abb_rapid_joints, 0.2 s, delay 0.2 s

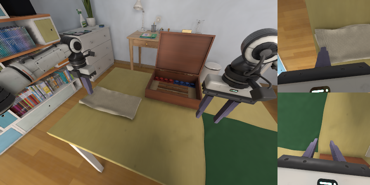R joints 105 62 -93 119 -79 95 -103, 390 -263 97, 1 1 -100, 34 94 1, 52. L joints 83 29 -72 53 76 -98 2, 610 281 30, -1 0 -100, -34 -94 0, 0. Torso joints 216. Base. Head 0 42. Camera 154 0 432, 74 0 -67, 0 -100 0
T_ROB_R: MoveAbsJ [105.4,61.8,-93.3,118.6,-78.9,94.8,-102.7], vmax, fine, tool0;
T_ROB_R: g_MoveTo 51.6;
T_ROB_L: MoveAbsJ [83.0,29.2,-72.0,53.5,76.3,-98.2,2.4], vmax, fine, tool0;
T_ROB_L: g_MoveTo 0.0;
Set_torso [216.1];
Set_base [0.0,0.0,0.0];
Set_head [0.0,41.9];

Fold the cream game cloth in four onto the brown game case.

T_ROB_L: MoveAbsJ [82.9,29.3,-71.9,54.0,76.3,-98.4,2.9], vmax, fine, tool0;
T_ROB_L: g_MoveTo 40.0;
Set_base [0.0,-0.1,0.0];
